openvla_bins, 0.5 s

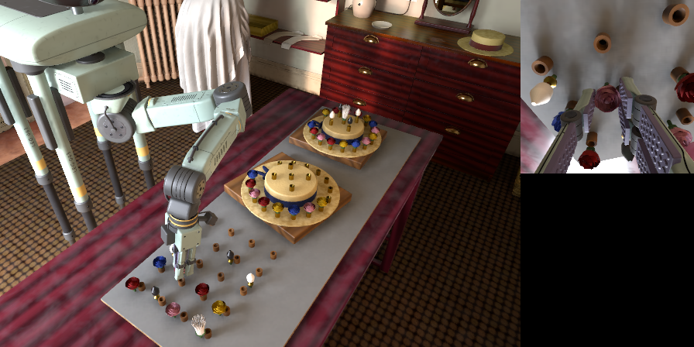R -194 225 951, -15 83 54, 57 52 -63, 25. Base. Camera 1639, 1 -78 -63

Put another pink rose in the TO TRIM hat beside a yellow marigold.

136 104 115 128 125 126 44 128 128 128
